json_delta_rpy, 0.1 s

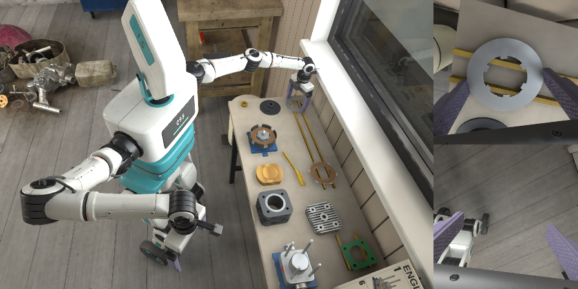R 382 -335 305, 0 0 -100, 0 -100 0, 128. L 416 703 26, 0 0 -100, 85 -52 0, 115. Base. Camera 593 -576 1188, -29 55 -79, 88 47 1

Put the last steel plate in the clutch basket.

{"left": {"position": {"x": -4.2, "y": -3.5, "z": 8.0}, "grip": 0.83}}
